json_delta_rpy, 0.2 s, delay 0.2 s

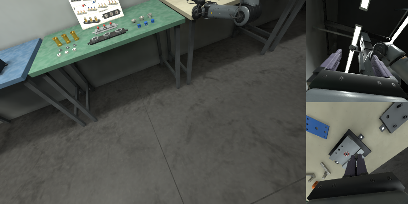R 541 -363 969, 0 0 -100, -57 -82 0, 8. L 227 291 1115, -5 -21 98, -100 8 -4, 90. Base. Camera -649 905 1301, 61 -7 -79, -33 -93 -17

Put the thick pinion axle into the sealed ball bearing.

{"right": {"position": {"x": 4.4, "y": 12.6, "z": -6.5}, "rotation": {"roll": -0.1, "pitch": 0.0, "yaw": 15.2}, "grip": 0.00}}
